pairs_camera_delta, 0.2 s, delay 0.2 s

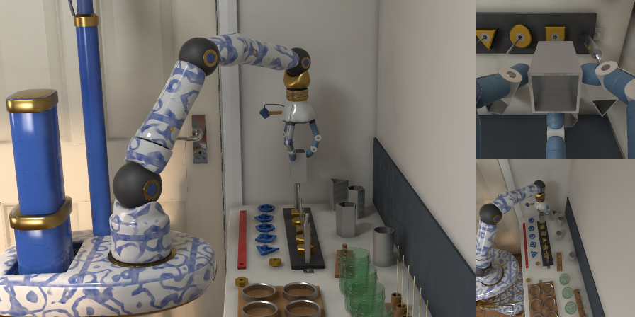R 165 -16 2053, 4 96 27, 50 -25 83, 44, tips 0 -32 147, 27 15 147, -23 13 146. Base. Camera 720, -3 -97 -26

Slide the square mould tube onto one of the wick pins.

position x=+0 y=+7 z=+2 rotation rx=-0.1 ry=-0.1 rz=+0.3 grip=-15 thumb thumb_x=+0 thumb_y=+6 thumb_z=-2 index index_x=-7 index_y=-7 index_z=-3 middle middle_x=+4 middle_y=-3 middle_z=-1 | base forward=+0 left=+0 turn_left=+0.0
